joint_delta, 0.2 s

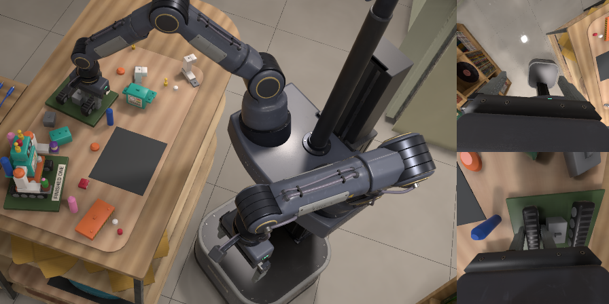R joints 26 43 -24 78 2 48 -71, 438 -541 889, 0 0 -100, 46 -89 0, 32. L joints -14 20 0 79 -20 86 16, 475 198 1190, 0 0 -100, 0 -100 0, 110. Torso joints 575. Base. Camera 860 433 2237, -42 -36 -83, -79 60 13

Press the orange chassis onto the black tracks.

R492482497499495520504500 B500500500
